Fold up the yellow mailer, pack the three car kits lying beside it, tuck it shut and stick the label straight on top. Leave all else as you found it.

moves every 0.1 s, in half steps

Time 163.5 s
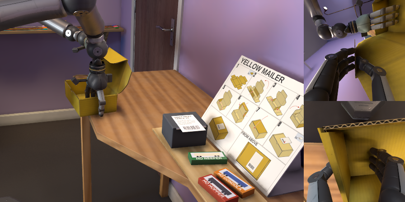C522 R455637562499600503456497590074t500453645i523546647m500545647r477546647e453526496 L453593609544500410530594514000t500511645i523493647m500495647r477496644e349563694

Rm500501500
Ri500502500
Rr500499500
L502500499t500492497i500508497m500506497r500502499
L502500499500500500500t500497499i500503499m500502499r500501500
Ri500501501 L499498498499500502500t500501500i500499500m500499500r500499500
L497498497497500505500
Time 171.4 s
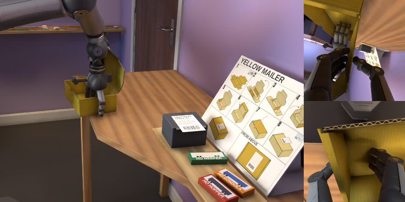C522 R454637562499600503456497590075t500453645i523546647m500546647r477545647e453526496 L456603606530546417589519543010t500503642i523481646m500476646r477470646e363540690

Rm500501500 Li500505499
Lt500497500i500506499m500503500r500502500
Lt500496498i500506498m500503499
Lt500494497i500506498m500504499r500502499
Li500506498
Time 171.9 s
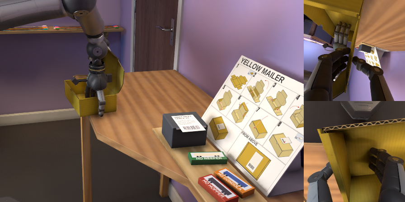C522 R454637562499600503456497590075t500453645i523546647m500546647r477545647e453526496 L456603607530546417588519543007t500503642i523482646m500478646r477472646e363540690

Ri500495500 Lt500494497i500507498m500504499r500503499
Rm500500501 Lt500494498r500502500
Rr500502500 Lt500495498
Lt500498499i500502499m500501500r500500501
Rr500502500 Lt500501500i500499500m500499500r500499500
Lr500498500
Lt500501500i500499500m500499500
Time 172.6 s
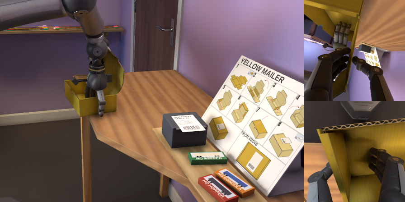C522 R454637563499600503456497590075t500453645i523546646m500546647r477545647e453526496 L456603607530546417588519543008t500503643i523482646m500478646r477473646e363540690

Lt500501500i500499500m500499500r500498500
Lt500503500i500498500m500498500r500497500
Lt500509500i500494500m500493500r500493500
Rm500500501 Lt500520501i500489500m500488500r500488500
Ri500495501 Lt500523501i500490500m500485500r500485500
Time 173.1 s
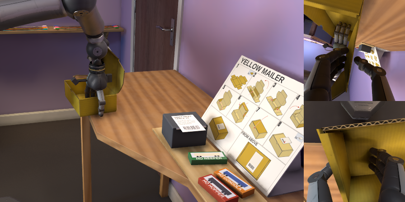C522 R454637563499600503456497590075t500453645i523546646m500546647r477545647e453526496 L456603607530546417588519543023t500511643i523476646m500470646r477465646e363540690

Rr500503500 Lt500518501m500492500r500487500
Lt500511501i500498500m500498500r500491500
Li500501500m500503500
Rm500501500 Li500502501r500501501
Rr500499500 Li500502501r500506501
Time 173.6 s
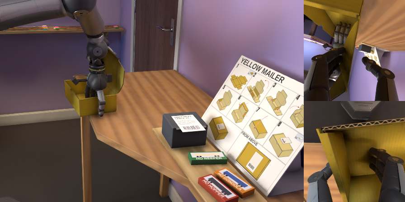C522 R454637563499600503456497590074t500453645i523545647m500545647r477547647e453526496 L456603607530546417589519543048t500529645i523470647m500463646r477452646e363540690

Li500502500m500503501r500507501
Ri500496501m500501500 Lm500503500r500507500
Rr500498501 Lm500503501
Rm500501501 Lr500505499
Lr500504500
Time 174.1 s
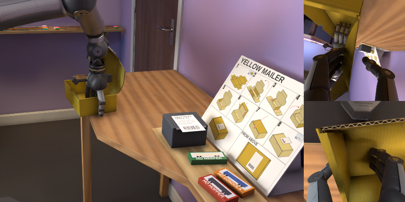C522 R454637563499600503456497590074t500453645i523545646m500545646r477547647e453526496 L456603607530546417589519543046t500529645i523472647m500466647r477459646e363540690

Rr500497500
Lr500503500
Ri500497501 Lm500499499
Rr500497500
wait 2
Lm500501500
Lm500502500
Lm500503500
Lm500503500
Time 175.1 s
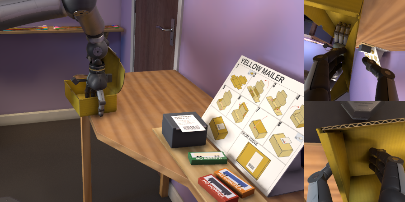C522 R454637563499600503456497590074t500453645i523545647m500545647r477546646e453526496 L456603607530546417589519543044t500529645i523472647m500467646r477461646e363540690

Lm500503500
Rm500502501
Ri500498501
Rr500497501 Lm500503500
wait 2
Lr500500501
Rm500502500 Lr500499500
Lm500503500
hold
Rr500497500
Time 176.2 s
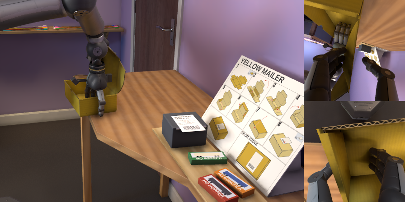C522 R454637563499600503456497590074t500453645i523545647m500545647r477545647e453526496 L456603607530546417589519543042t500529645i523472647m500469647r477461646e363540690

Lr500501500
Lr500502500
Lr500503500
Rr500498500 Lm500503499r500503500
hold
Lr500502500
hold
L496500501
